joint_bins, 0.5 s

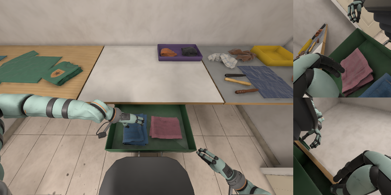R joints -48 13 14 126 145 -69 -89, 204 -242 820, 60 52 -61, 46 40 79, 4, tips 13 29 105, 18 46 106, 3 46 105. L joints 71 65 -87 133 66 -30 18, 329 60 843, 1 -17 -99, -13 98 -17, 60, tips 13 -3 105, 18 -76 105, 3 -76 105. Torso joints 216. Base. Head 0 45. Camera 153 0 1329, 59 0 -81, 0 -100 0

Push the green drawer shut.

111 100 87 117 117 140 75 1 130 147 120 127 116 123 129 121 125 128 128 128 128 128 128 128 190 128 128 128 128 128 128 128 128 128 128 128 128 128 128 128
